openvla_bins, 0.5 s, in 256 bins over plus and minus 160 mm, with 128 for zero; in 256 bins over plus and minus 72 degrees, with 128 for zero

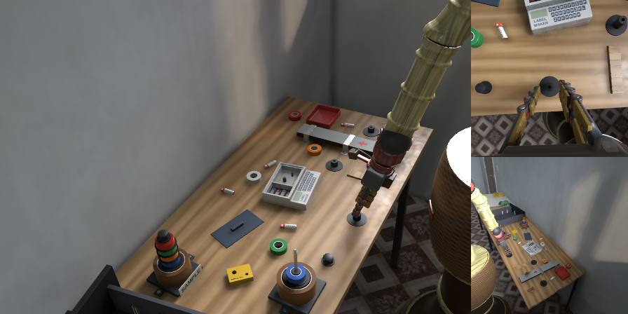R 369 143 1420, -12 68 72, 56 -55 61, 44. Base. Camera 1082, -11 -78 -61

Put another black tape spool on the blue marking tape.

128 130 129 128 128 128 84 128 128 128
